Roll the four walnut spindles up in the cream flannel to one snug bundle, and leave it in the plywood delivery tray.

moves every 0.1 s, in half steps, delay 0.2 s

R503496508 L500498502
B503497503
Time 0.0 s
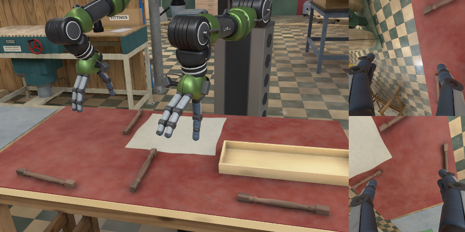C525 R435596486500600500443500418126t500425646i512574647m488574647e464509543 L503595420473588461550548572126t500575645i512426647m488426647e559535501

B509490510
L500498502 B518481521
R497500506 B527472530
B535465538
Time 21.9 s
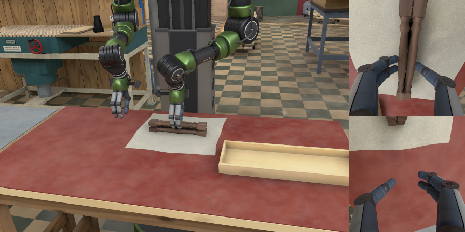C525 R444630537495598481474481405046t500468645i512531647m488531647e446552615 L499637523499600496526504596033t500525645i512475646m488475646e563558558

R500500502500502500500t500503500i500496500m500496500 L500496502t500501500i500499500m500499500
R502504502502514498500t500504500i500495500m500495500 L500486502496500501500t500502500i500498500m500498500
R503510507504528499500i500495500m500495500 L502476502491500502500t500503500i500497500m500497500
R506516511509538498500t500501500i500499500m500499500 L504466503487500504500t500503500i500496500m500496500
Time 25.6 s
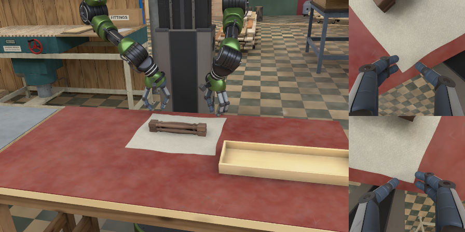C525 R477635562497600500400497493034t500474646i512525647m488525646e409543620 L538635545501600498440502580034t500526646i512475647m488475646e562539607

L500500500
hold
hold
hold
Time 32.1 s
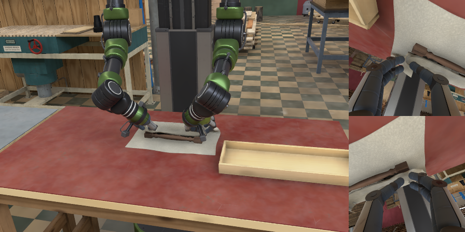C525 R470634511516570570413476543013t500484646i512514646m488514646e445557559 L520633499521570568403524505014t500516645i512485646m488485646e548559538

R489498494464484506500 L504500489465518512500
R485498493462484505500 L505500485465518514500
R482500489462484505500 L506502477465516514500
R479502484462484505500 L507504473465516514500
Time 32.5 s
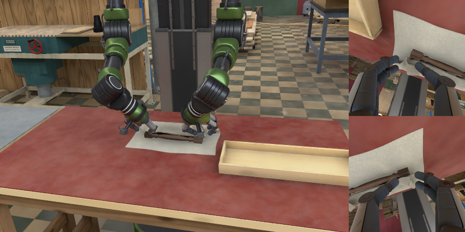C525 R468634508509580560411480541033t500474646i512525646m488525646e445558564 L520633495522580556403521509033t500526646i512475646m488475647e549559542

R477502482463484503500 L507506471465516516500
R477502483461484503500 L507506473467516516500
R478502488461484503500 L507504475467514516500
R481502490461486503500 L508502479465514516500
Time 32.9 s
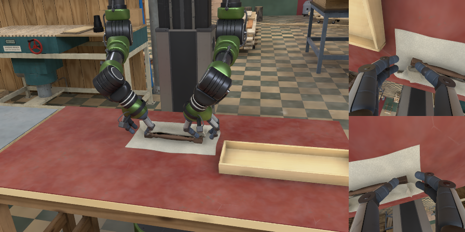C525 R464634504502591541408486536034t500474646i512525646m488525646e445559571 L521634490519591536402515515034t500526646i512475647m488475647e551559548

R485502491461488503500 L507502485464514518500
R489500496461488501500 L506502489464512518500
R492500499463488501500 L503502494466512518500
R496500501471490501500 L502500498475508514500
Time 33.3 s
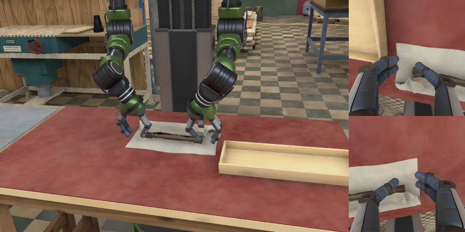C525 R461635502498598519405492530034t500474646i512525646m488525646e445559580 L522635485512598516403509521034t500526646i512475647m488475647e552559555

R498500502
R500500502492498501500 L502500500493502503500
R500500500
hold
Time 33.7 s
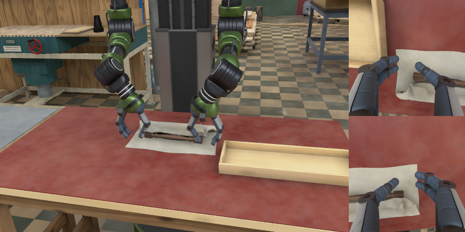C525 R460635501497600502403497526034t500474646i512525646m488525646e445559588 L523635484504600500403504525034t500526646i512475647m488475647e553558562

hold
L500498502
hold
R501498506 L499498504
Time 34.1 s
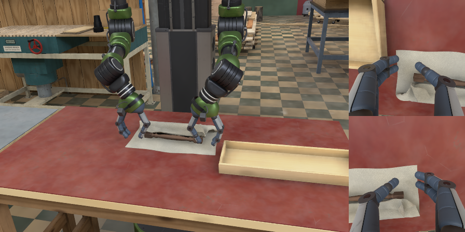C525 R460635501497600501403497526034t500474646i512525646m488525646e445559589 L523635484504600499403504526034t500526646i512475647m488475647e553558563

hold
hold
hold
R489498506 L495498505500514500500t500498500i500501500m500501500
R474496509 L490498508500528502500t500495500i500510500m500510500
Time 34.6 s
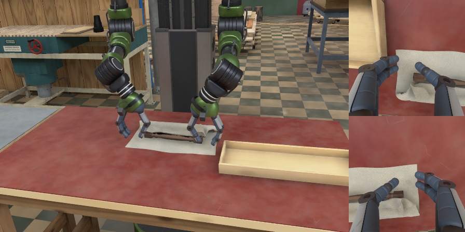C525 R460635501497600501403497526034t500474646i512525646m488525646e445559589 L523635484504600499403504526034t500526646i512475647m488475647e553558563

R455494514 L484498511502540502500t500495500i500505500
R446492517 L477500514502542502500t500495500i500505500m500505500
R450492515 L471498515502544502500t500495500i500504500m500503500
R463494512 L466498518500544502500t500497500i500501500m500501500
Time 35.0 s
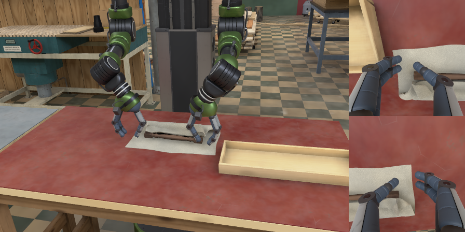C525 R455634502497600501403497526034t500474646i512525646m488525646e445559590 L521635485503600498409503541023t500522646i512481647m488483647e553559562

R480496509 L464498520500544500500t500496499i500503499m500504499
R491498504 L464498520502544500500t500498500i500502500m500501500
L464498520502542502500t500495498i500504499m500504499
L464498520502542502500t500490496i500508497m500507497
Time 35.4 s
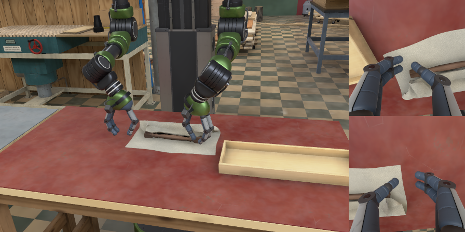C525 R449634504497600501403497526034t500474646i512525646m488525646e446559592 L515635488502600498422503563015t500517645i512484646m488485646e554559559

L464500520502542502500t500500501i500500501m500499500
L462498519502544500500i500498501
L462498519502544500500
L462498519502544500500m500498501
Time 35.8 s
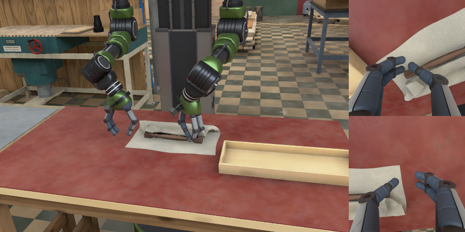C525 R449634504497600501403497526034t500474646i512525646m488525646e446559592 L509635491500600499440501580007t500512644i512488646m488488645e553559555

L464498520502542500500t500501500
L464498520502542502500
L464498520502542502500
L464500520502544500500
